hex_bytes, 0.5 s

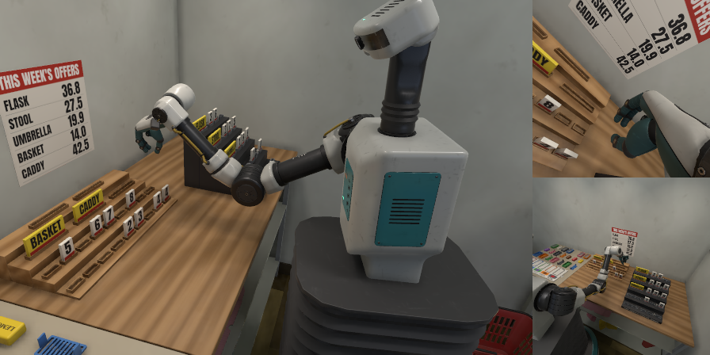R -327 428 1003, -1 96 28, -96 -8 26, 19, tips 15 30 124, 24 64 125, 7 64 125, -10 40 66, -22 39 59. Base. Camera 619, 4 44 89, 100 -9 0

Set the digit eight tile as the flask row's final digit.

D0587F9D381278C7CECDA800800800800800800800800800800800800800800800800800800
